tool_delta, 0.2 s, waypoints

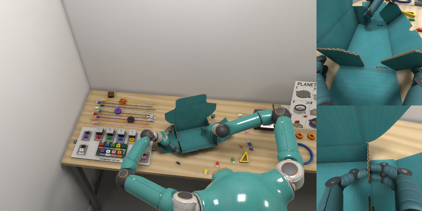R 264 1368 991, -15 74 66, 97 0 22, 0, tips 0 -8 129, 12 7 130, -12 7 130. L 70 1383 907, 76 60 26, 29 5 -96, 126, tips 0 97 130, 12 -96 133, -12 -97 132. Base. Camera 1406, -3 76 65, 100 3 0

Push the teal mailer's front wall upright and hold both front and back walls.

R496500503500499500500t500513489i500490496m500488492 L505498499498500499500t500497503i500499500m500500501 B500500500
